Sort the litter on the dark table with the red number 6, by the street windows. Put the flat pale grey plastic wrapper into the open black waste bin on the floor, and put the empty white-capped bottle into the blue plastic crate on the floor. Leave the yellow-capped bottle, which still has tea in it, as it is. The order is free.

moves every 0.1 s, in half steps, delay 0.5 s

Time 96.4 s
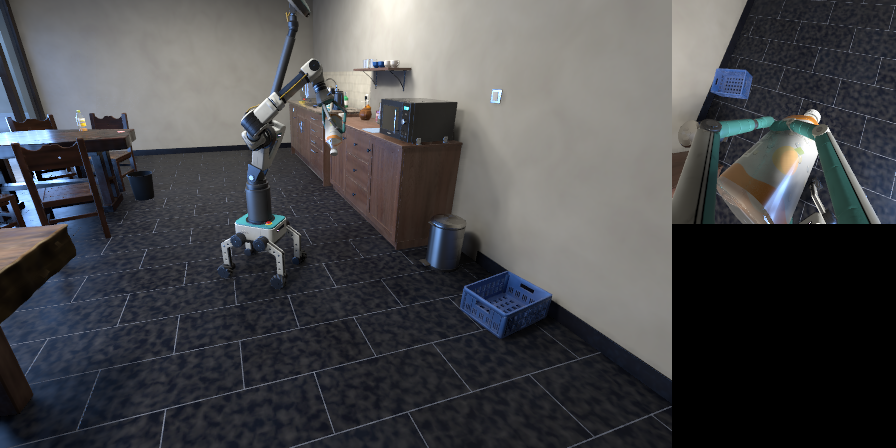C524 R506564659539588474408537487059t500476697i495484695m445537699e410551649

Rt500507498i480501492 B504500502
Rt500499501i490507498m517487500
Rt500492503i499512503m506491501
Rt500493502 B501499500
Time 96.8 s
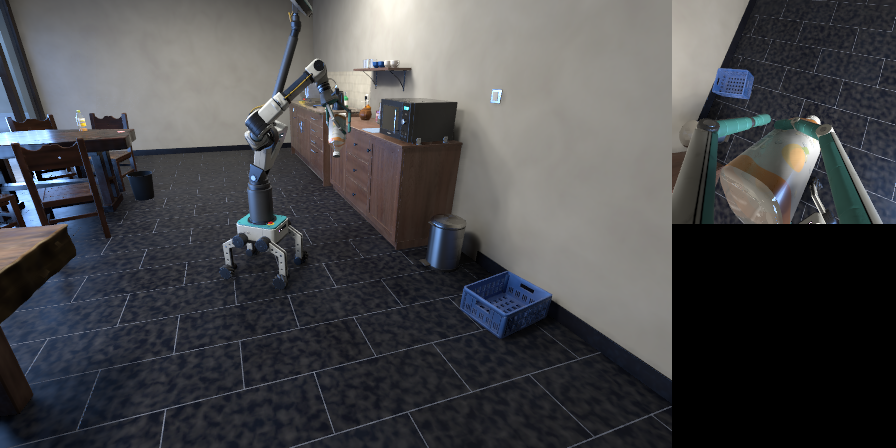C524 R510564660540588475408537486059t500472698i499489697m442536699e415551648

Rt500498500i494509500m511489500 B503499501
Rt500508498i483501494m521486500 B504500502
Rt500513497i477497490m528483499 B505500502
B507500503
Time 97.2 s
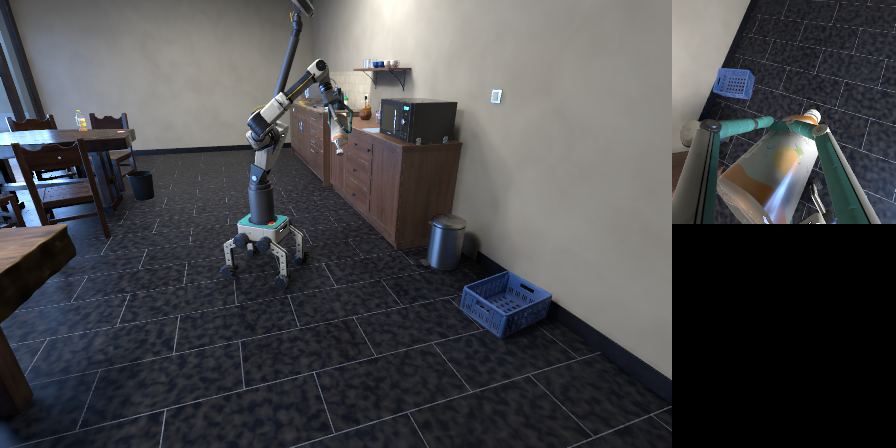C524 R512564660540588475408537486059t500475697i495484695m445537699e417551648

Rt500502499i485505495m521485500 B509500504
Rt500493501i497511501m507491500 B510500504
Rt500492502i498512502m506491501 B511499505
Rm506491500 B512499505
